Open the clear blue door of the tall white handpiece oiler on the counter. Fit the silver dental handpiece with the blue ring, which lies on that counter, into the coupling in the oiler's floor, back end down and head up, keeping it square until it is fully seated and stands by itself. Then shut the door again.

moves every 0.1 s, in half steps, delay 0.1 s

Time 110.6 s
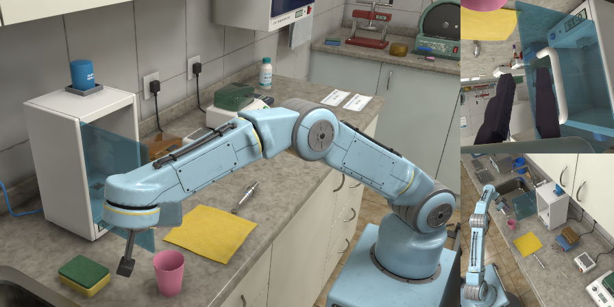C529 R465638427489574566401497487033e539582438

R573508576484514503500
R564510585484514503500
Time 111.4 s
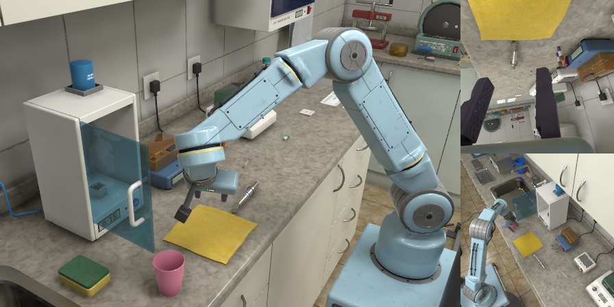C529 R491643465499587550401492511046e559560470

R540516598487516500500
R540520598487516500500
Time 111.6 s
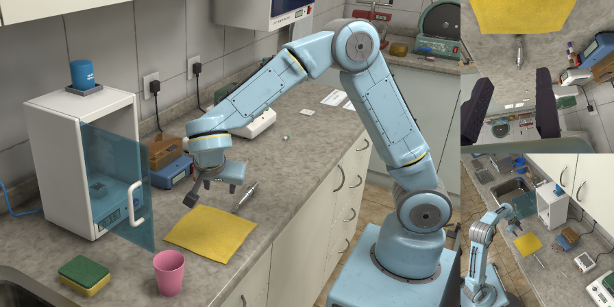C529 R495645477501589546402492517046e563558475

R538522597487516500500
R539526599487516500500
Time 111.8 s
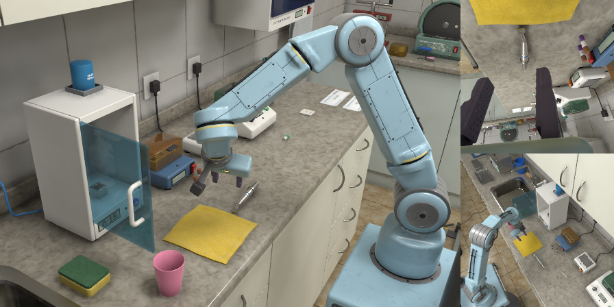C529 R500647487504591541403493524046e566557480

R538534597487516500500e516500552
R539540595487516500500e511506555
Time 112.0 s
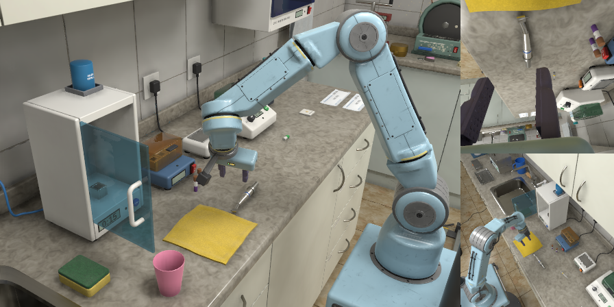C529 R504650498506593537405495530046e568557485

R536550585489516499500e501514552
R532560578489516499500
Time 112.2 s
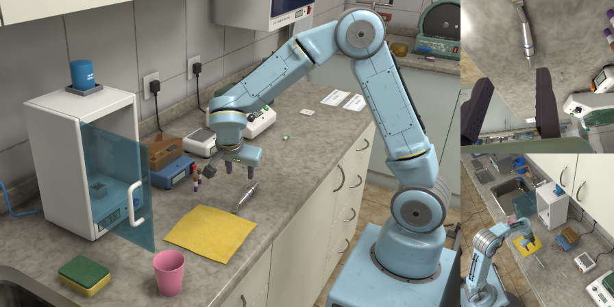C529 R508655508508594532407496536046e568558491

R526562563491514499500
R520558546494512500500
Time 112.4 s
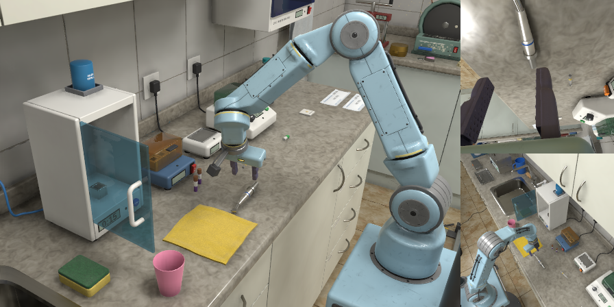C529 R511662516511596527409498541046e566561496

R512546526496508499500
R507532515498504499500
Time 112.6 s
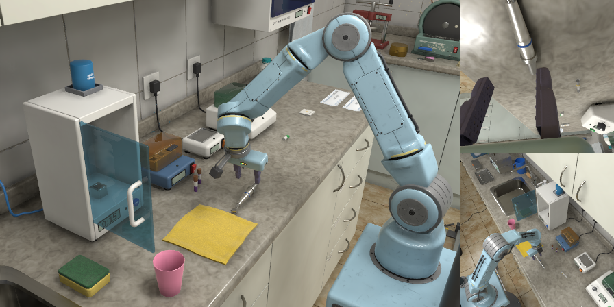C529 R513668520512596525411499545046e565563499

R502516506498502501500
hold
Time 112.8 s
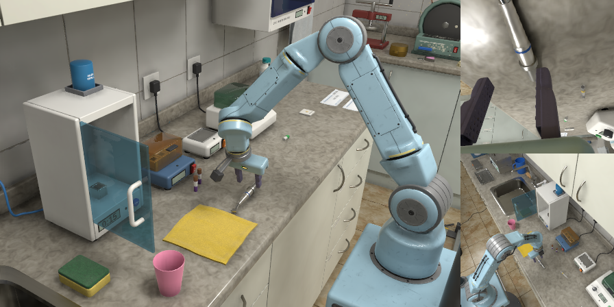C529 R514671522513596524411500546046e564564501

hold
hold
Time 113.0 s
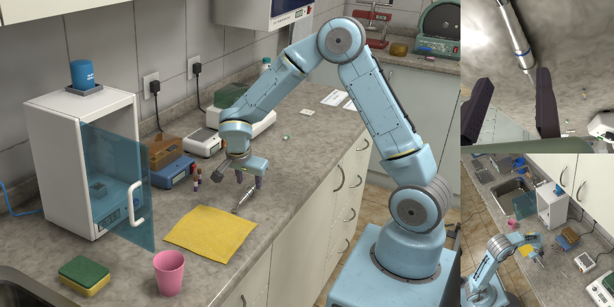C529 R514671522512596523411500546046e564564501

R501508502502500499494
R504520505502500499489
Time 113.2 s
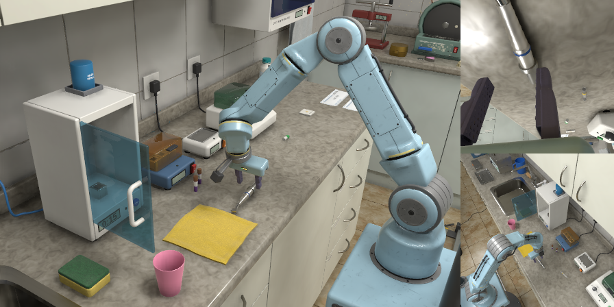C529 R514672522512596524411500546043e563564501

R507532508
R509538510500498500497
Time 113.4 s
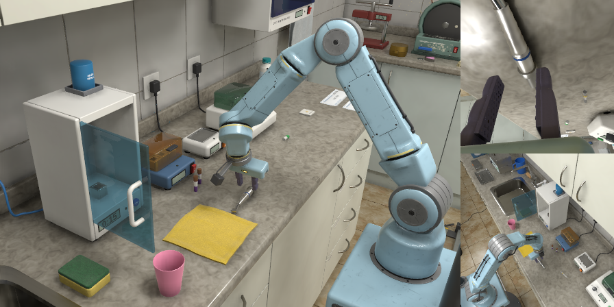C529 R514675523512596524411500546035e562566502

R507538510
R506530506
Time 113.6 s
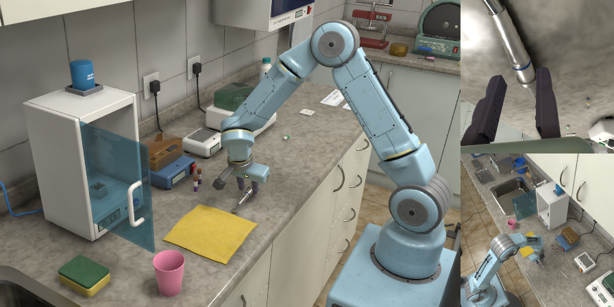C529 R515679524512596524411500545032e560568503

R506520505
R505512503500500500477e497506509
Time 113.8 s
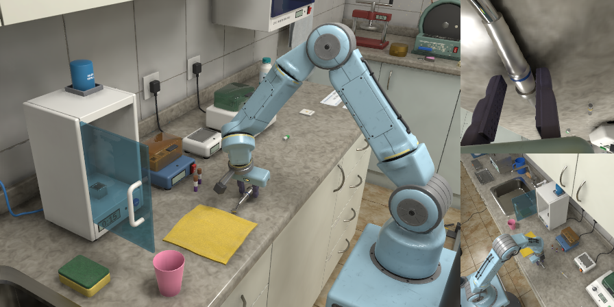C529 R516682524512596524411500546032e559569503

Re500504508
R504502499
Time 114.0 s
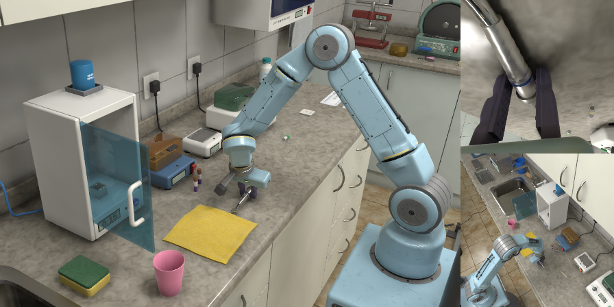C529 R516683524512596524411500546018e559569504

hold
hold
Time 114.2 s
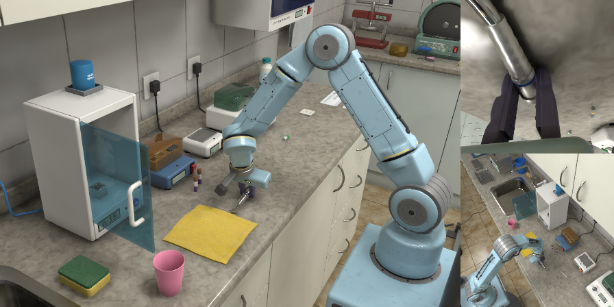C529 R517683524512596524411500546018e559569504

hold
R500490500498502501500
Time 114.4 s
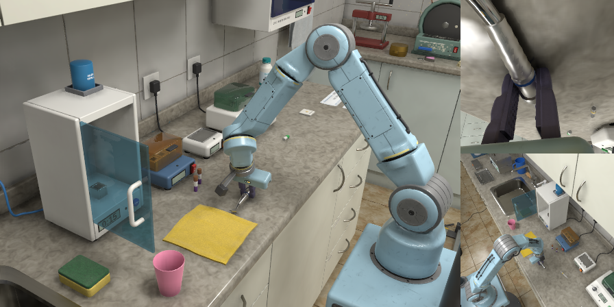C529 R517683524512596524411500546018e559569504

R498478499497502503500
R497464497495504510500
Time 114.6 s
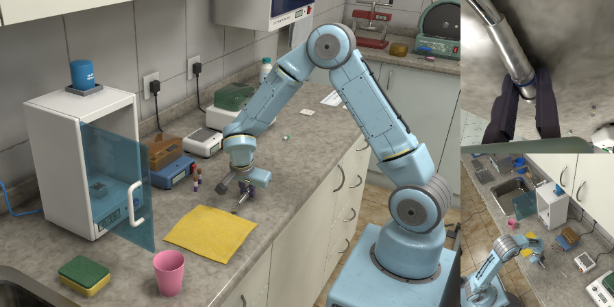C529 R516680524511597523411499546018e561568504

R494454495488508514500
R491448492483512520500
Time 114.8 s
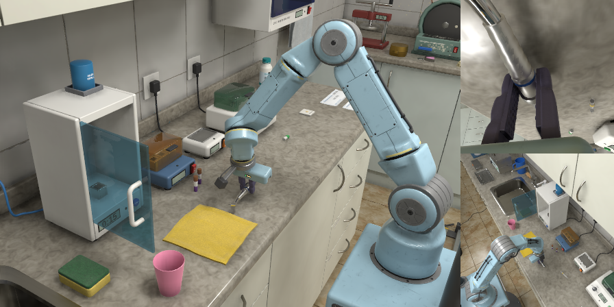C529 R516675523507598519413497549018e566565504

R486448490480514525500
R481450485479514527500
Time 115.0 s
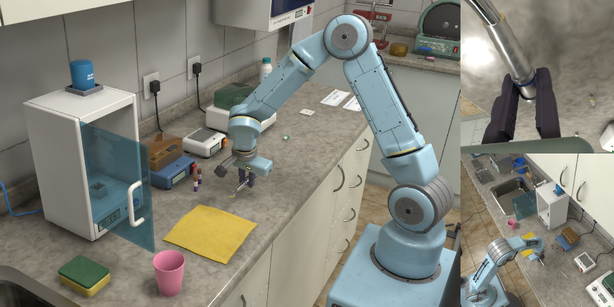C529 R514670522499599512416493554018e572562505

R476452482479516527500
R470454476479518527500
